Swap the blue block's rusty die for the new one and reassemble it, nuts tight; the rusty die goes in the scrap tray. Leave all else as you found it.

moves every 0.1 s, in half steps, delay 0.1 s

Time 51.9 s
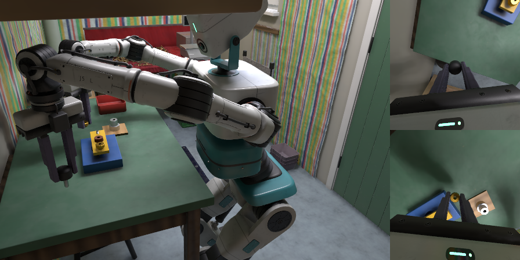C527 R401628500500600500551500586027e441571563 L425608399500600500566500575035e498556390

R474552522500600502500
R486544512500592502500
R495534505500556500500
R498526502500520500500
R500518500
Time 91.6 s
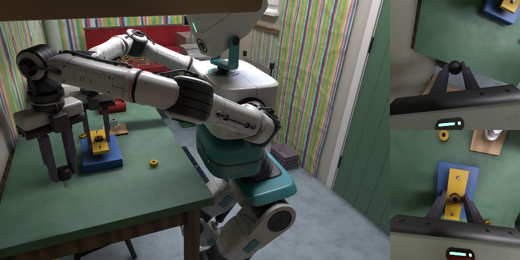C527 R423625473500600500594500535048e445560544 L425608399499600500566500575035e499556390

R512448504
R530448513
R555458527
R577476536e516468551
R589500542e514474555
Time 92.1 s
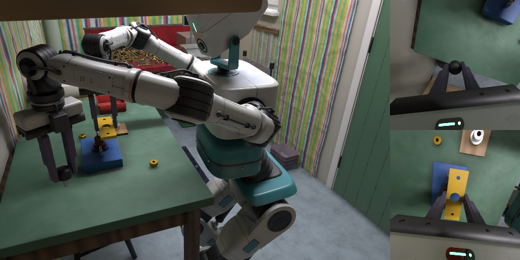C527 R434615478499600500594501535048e449553552 L425608399499600500566500575035e499556390

R587526540e506490550
R574552534e500504536
R553572524e493516521
R532578515e487522508
R517568507e486522500
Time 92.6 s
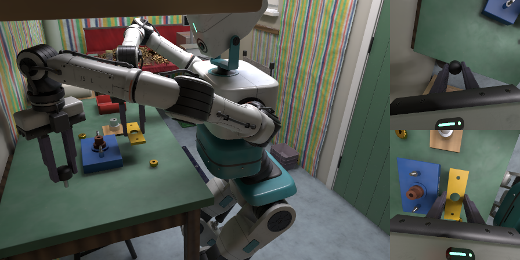C527 R451630486499600500594501535048e448554560 L425608399499600500566500575035e499556390

R508552503e488518496
R502536500e493514495
R500524500e495510495
R500514500e496506497
R500506500e498502500
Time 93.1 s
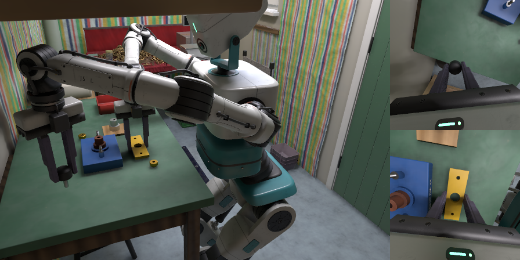C527 R452640486500600500594500535048e446558559 L425608399499600500566500575035e499556390

hold
hold
R500500500500502500513
hold
R502500500500500500500
hold
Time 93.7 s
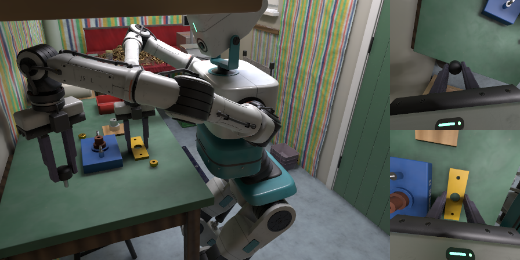C527 R452641486500600500594500534060e446558559 L425608399499600500566500575035e499556390

hold
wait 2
R500488500
R498474500
R496456499
R490444496
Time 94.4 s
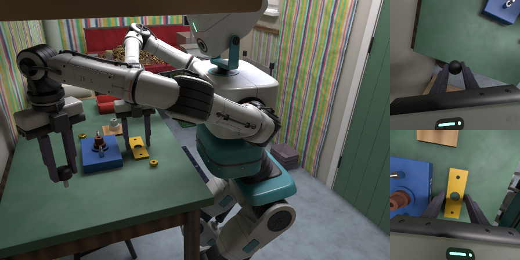C527 R452637486500600500594500535061e447556560 L425608399499600500566500575035e499556390

R472432487
R449426476
R430436467e506488464
R419454463e501496454
R417474463e496508449
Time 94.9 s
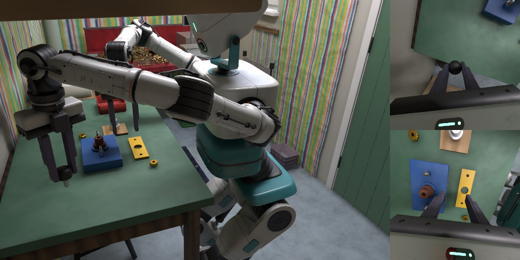C527 R439619480500600500594500535061e448553553 L425608399499600500566500575035e499556390

R422492466e494516448
R441510475
R462520482
R481514491
R492504497
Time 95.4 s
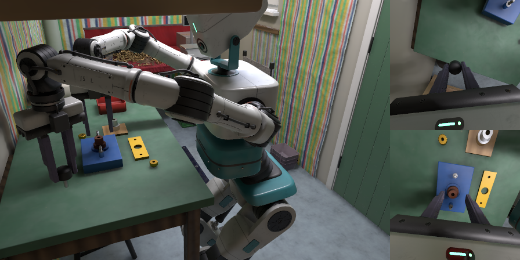C527 R424619473501600500594499535061e447557544 L425608399499600500566500575035e499556390

hold
hold
R500512500500500500485
R500522500
R500528500
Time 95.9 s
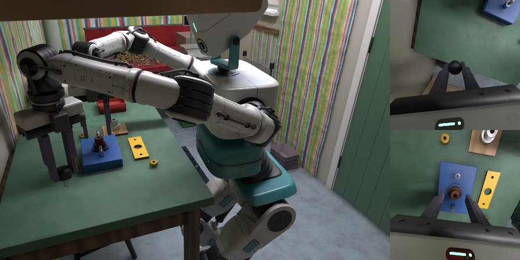C527 R423622472500600500594500535061e446558544 L425608399499600500566500575035e499556390

R502528500
R502520500
R500512502
R500506500
hold
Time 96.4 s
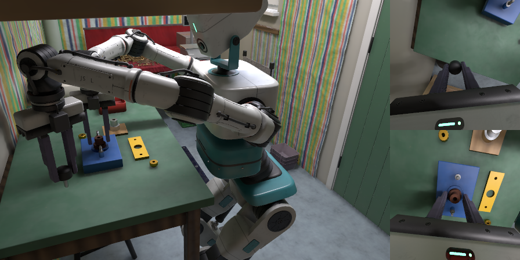C527 R423627473500600500594500535046e445560544 L425608399499600500566500575035e499556390

hold
R500500500
R500500500500500500470
hold
hold
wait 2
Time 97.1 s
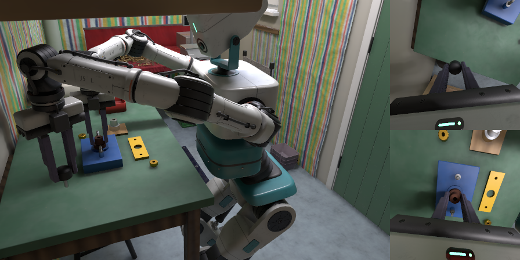C527 R423627472500600500594500535027e445560544 L425608399499600500566500575035e499556390

hold
R500498500
R500488500
R500472502
R499454506
R498440516
R494430541
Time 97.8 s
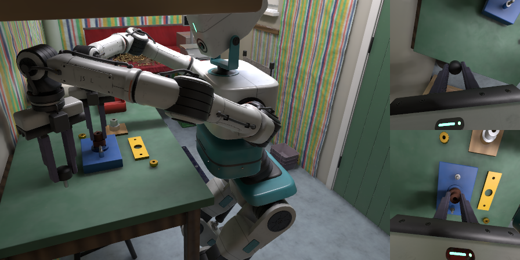C527 R423620473500600500594500535027e447557545 L425608399499600500566500575035e499556390

R492432567
R488446589e513476575
R486462601
R485478607
R483488609
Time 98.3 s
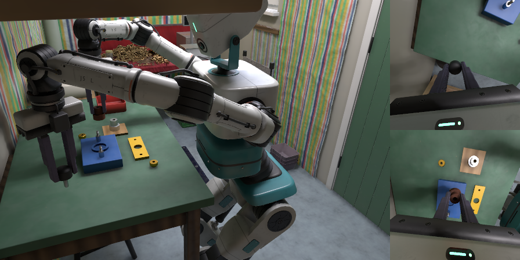C527 R420606495500600500594500535027e450553566 L425608399499600500566500575035e499556390

R483494609
R485500609e522514582
R485506609e524516579
R485508607e525524575
R485512607e525528571
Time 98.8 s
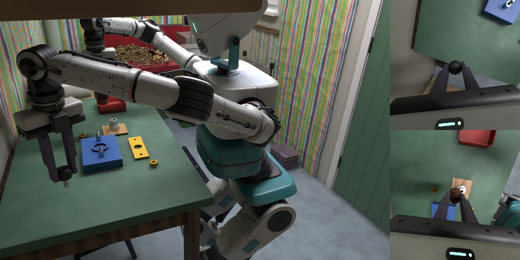C527 R415606526500600500594500535027e455558589 L425608399499600500566500575035e499556390

R483514607e528530567
R483518609e529532561
R485520607e532534558
R486524605e532534552
R484526603e531532545
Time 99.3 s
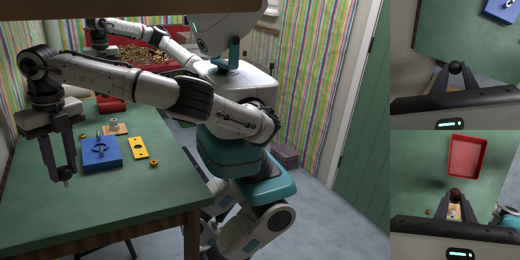C527 R411611555500600499594500535027e464568606 L425608399499600500566500575035e499556390

R485528595
R487528581
R491528559
R494524538
R499514518
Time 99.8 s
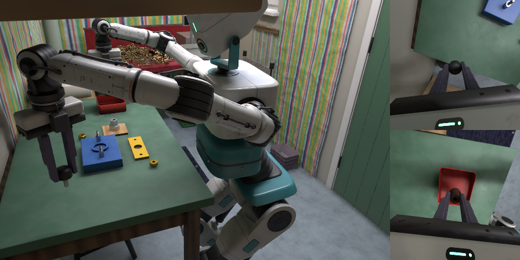C527 R407620577500600500594500535027e469575614 L425608399499600500566500575035e499556390

hold
hold
hold
hold
R500498500
R500504500
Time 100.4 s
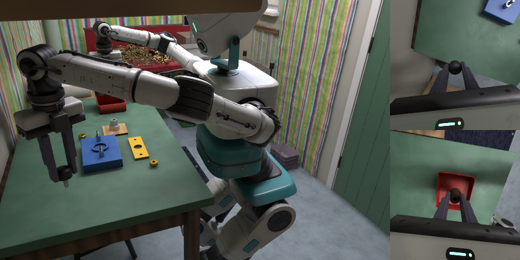C527 R407621579500600500594500535027e469576614 L425608399499600500566500575035e499556390

R500516500
R500530500
R500542500
R500544500
R500538500
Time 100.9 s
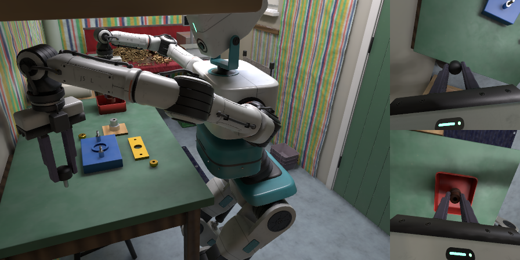C527 R407630579500600500594500535027e470579616 L425608399499600500566500575035e499556390

R502526500
R502516500
R500508500
hold
hold
